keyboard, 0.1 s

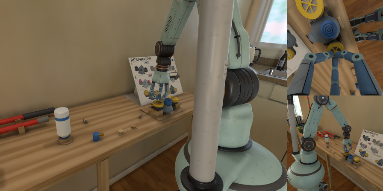R 107 336 797, 0 100 0, -24 0 -97, 5, tips 0 -13 143, 8 4 142, -8 4 142. Base. Camera 438, 3 38 92, 100 -8 0

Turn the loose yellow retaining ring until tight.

> f5 q5 z19
